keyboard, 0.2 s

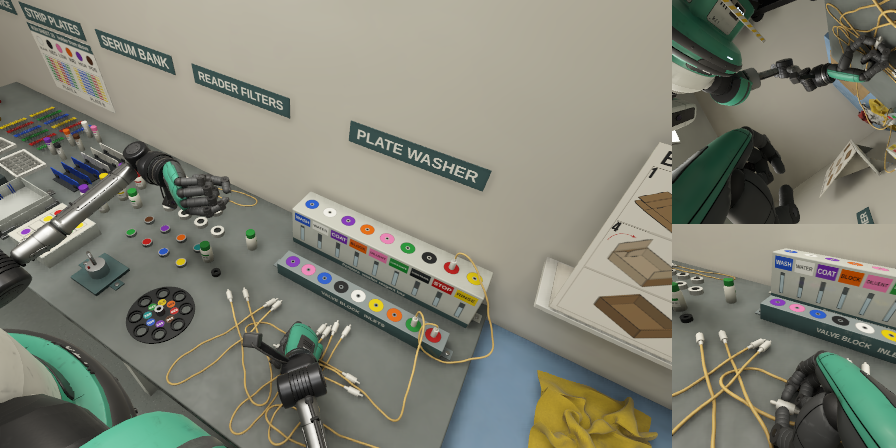R -69 753 378, -45 87 21, 42 0 91, 1, tips 18 34 106, 18 57 108, 6 44 73, -10 40 66, -22 39 59. L -167 477 548, 99 -10 4, -4 1 100, 6, tips 17 -32 106, 18 -62 108, 6 -44 74, -10 -40 66, -21 -39 59. Base. Camera 754, 5 70 71, 100 -7 0

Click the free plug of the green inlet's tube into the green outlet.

R> x1 thumb 1 3 -1 index 1 -3 -1 middle 0 0 -1 ring 0 0 -1 little 0 0 -1 L> x1
